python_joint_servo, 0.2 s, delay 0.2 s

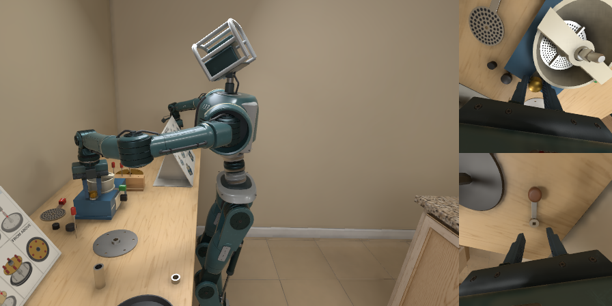R joints 64 83 -83 49 -89 77 112, 297 -738 68, -15 -10 -98, 58 -82 0, 44. L joints 85 36 -95 84 -93 82 -18, 522 189 105, 0 0 -100, -92 -40 0, 30. Torso joints 484. Base. Camera 138 1088 606, -11 -94 -33, -99 9 8
right.servo_j([1.109, 1.446, -1.450, 0.859, -1.560, 1.345, 1.952])
right.gripper.move(0.044)
left.servo_j([1.489, 0.635, -1.658, 1.472, -1.622, 1.433, -0.314])
left.gripper.move(0.030)
torso.move(0.484)
base.move(0.000, 0.000, 0.000)

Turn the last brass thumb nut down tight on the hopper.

right.servo_j([1.109, 1.445, -1.450, 0.858, -1.560, 1.345, 1.951])
left.gripper.move(0.000)
